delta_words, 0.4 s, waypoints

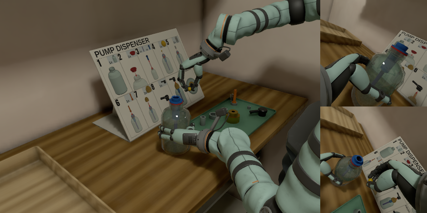R 85 331 782, 0 100 0, -97 0 24, 6, tips 13 30 104, 20 49 105, 5 49 104. L 35 434 716, -24 24 94, 97 -1 25, 81, tips 13 17 99, 18 -82 106, 4 -81 107. Base. Camera 513, -1 45 89, 100 2 0

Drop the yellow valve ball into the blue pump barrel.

R left 45 up 17 near 53 ccw 3 close 5t500508498i500496498m500497499 L right 0 tipaway 0 close 10t498493502i500512501m501507500 B500500500
